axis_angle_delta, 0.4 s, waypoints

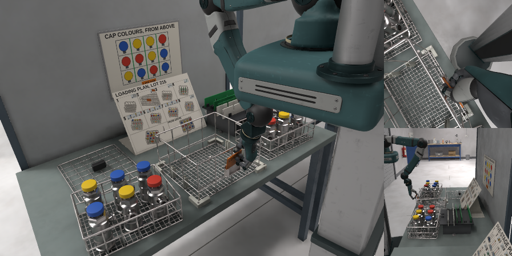R 320 -70 889, 85 -1 -52, -52 -15 -84, 0, tips 29 61 113, 23 65 93, 5 65 99. Base. Camera -169 626 1443, 62 -63 -46, -74 -67 -6

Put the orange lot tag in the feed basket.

position: 0.0 0.0 -0.8; rotation: 0.47 0.87 -0.17 0.3; thumb: 0.0 0.7 -0.5; index: 0.0 -0.1 0.1; middle: 0.0 0.0 0.0
base: 0.0 0.0 0.0
